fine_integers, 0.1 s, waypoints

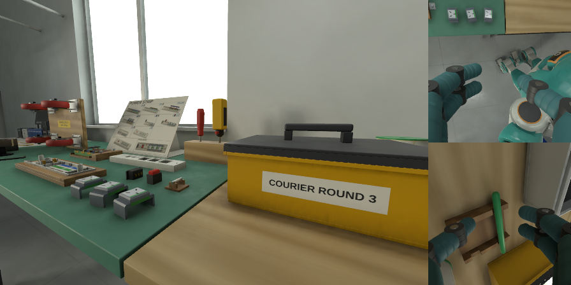R 498 -482 75, -40 36 -84, -79 33 52, 49, tips 0 -37 145, 12 29 147, -12 29 147. L 292 269 405, 10 -27 -96, -47 -86 19, 41, tips 0 29 146, 12 -28 147, -12 -28 147. Base. Head 6 7. Camera 184 9 145, 99 10 -12, 10 -100 0
49791,-48187,7471,15378,-24324,-8104,4885,0,-3660,14548,1152,2931,14673,-1151,2938,14675,29200,26871,40501,28078,-6875,2410,4052,0,2944,14580,1151,-2808,14678,-1151,-2829,14702,0,0,0,990,1212

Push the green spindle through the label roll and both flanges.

49006,-48132,5763,15680,-23899,-8386,4482,0,-3504,14498,1152,2561,14622,-1152,2569,14625,29203,26944,40490,28034,-6840,2426,4064,0,2954,14577,1151,-2816,14672,-1151,-2838,14696,-6,22,7,962,1212
